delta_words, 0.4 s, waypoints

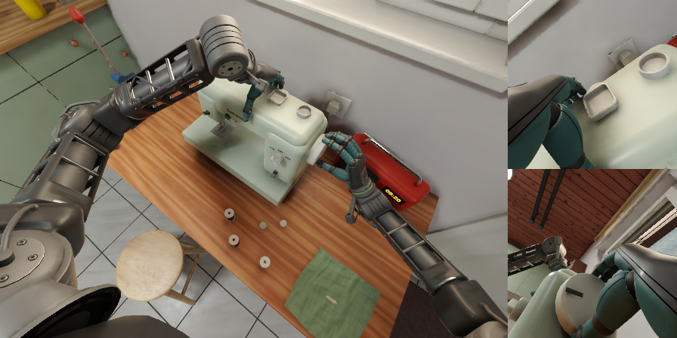R 180 467 295, -80 -1 61, 5 -100 6, 80, tips 14 -2 125, 21 94 125, 4 93 126, -12 87 122. L 25 416 418, 0 100 -1, -61 -1 -79, 96, tips 17 29 113, 21 -123 113, 4 -119 118, -13 -120 114. Camera 687, 0 89 46, 100 0 0

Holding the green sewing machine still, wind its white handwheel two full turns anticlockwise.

R right 2 down 1 near 1 tipnear 3 tipleft 2 open 16t500491499i500510500m500513500r500514500 L right 1 down 8 away 1 tipaway 0t499499501i500504503m500503501r500502501
